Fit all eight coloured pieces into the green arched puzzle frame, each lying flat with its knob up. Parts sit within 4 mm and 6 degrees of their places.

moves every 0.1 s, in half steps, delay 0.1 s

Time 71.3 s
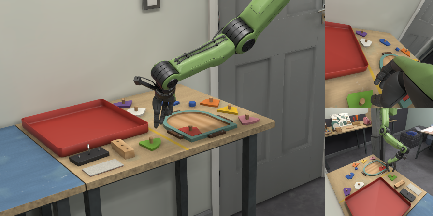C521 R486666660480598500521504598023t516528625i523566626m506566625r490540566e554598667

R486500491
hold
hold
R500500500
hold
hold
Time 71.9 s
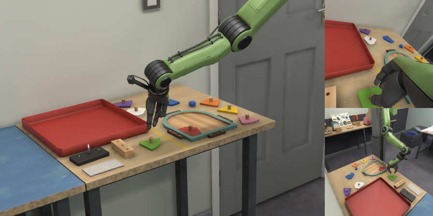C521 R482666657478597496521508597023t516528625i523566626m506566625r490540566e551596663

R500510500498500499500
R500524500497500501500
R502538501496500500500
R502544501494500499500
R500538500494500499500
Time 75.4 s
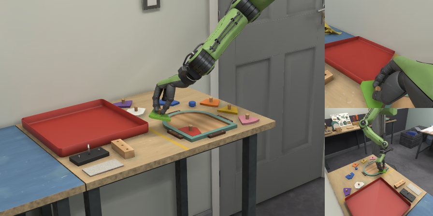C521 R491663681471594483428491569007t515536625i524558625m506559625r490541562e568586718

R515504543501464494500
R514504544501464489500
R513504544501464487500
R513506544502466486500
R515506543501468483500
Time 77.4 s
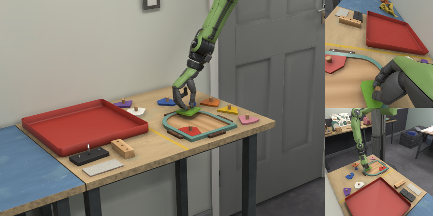C521 R515673717520597485402518487007t515536625i524558625m506559625r490541561e566560732

R500502500500494504500
R500506500502490505500
R502510501500492504500
R502514501500498504500
R502514501500500504500
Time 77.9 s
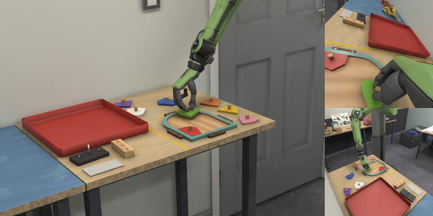C521 R515675717517598486403514482007t515536625i524558625m506559625r490541561e568563733

R501512503500502504500
R501510503
R501506503499500502500t501503499i499498500
Rt500501500i500499500m500499500
Rt500499500i500501500m500501500
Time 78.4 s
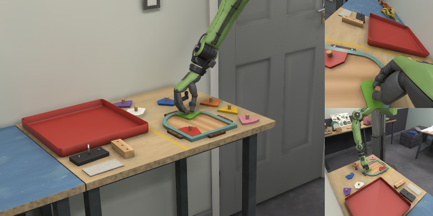C521 R515677718514598485402511483007t516536625i524558626m506559625r490541561e571567733

R500500500t500498500i500502500m500502500
Rt500497500i500504500m500504500
Rt500497500
Rt500497500m500501500r500500502
Rr500499503
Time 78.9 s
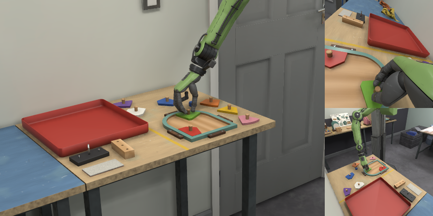C521 R515677718514598485402511483015t515532625i524562626m506563625r490541561e571567733

Ri499500500r500499504
hold
hold
R500490500500500496500t500497500i500504500m500504500r500500501
R500478500502500492500
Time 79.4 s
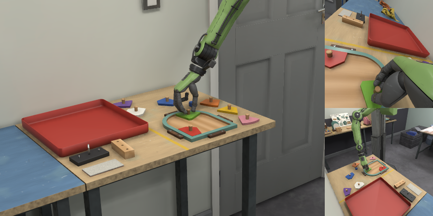C521 R515677718514598485402512483016t515531625i523562626m506562625r490540565e571567733

R493464497503500488500
R481458489506500487500
R465460470510500494500
R454468456516500503500
R460478454517502510500
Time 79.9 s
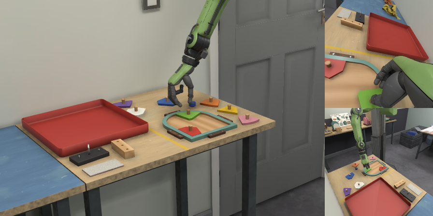C521 R510668714521597491403519484023t515528625i524566626m506566625r490540566e560555730

R474486461516502514500
R487490472512502512500
R493492481506500510500
R495496491504500506500
hold
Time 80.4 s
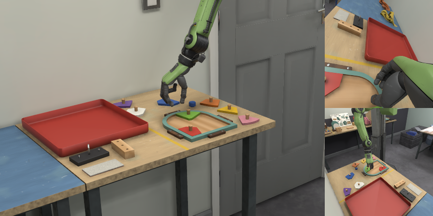C521 R504665707511599502402512487023t515528625i524566626m506566625r490540566e553550726

hold
hold
R501500498 B504500497
B511500493
B519500488
R497502496501500498500 B527500484
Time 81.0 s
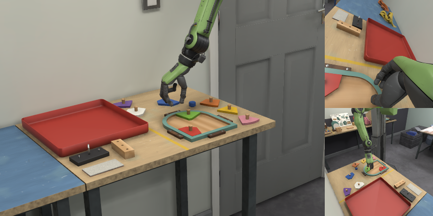C521 R503665707511599502401511488023t515528625i524566626m506566625r490540566e553550725

B535499479
B542499474
R500500500 B547499471
B553498468
B559498463
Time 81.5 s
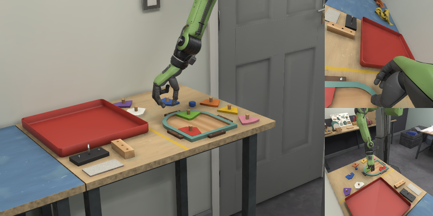C521 R495665703511599501401512496023t515528625i524566626m506566625r490540566e546550718

B563498462
B566498461
B569497458
B571497457
R501500503 B573497457
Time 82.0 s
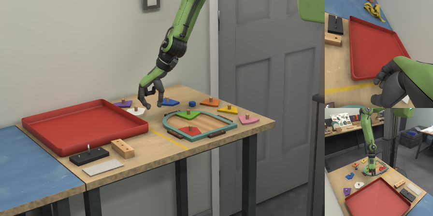C521 R482665701512599500401512511023t515528625i524566626m506566625r490540566e535550708

B572497458
B571497457
B570497458
B568497460
B564497462
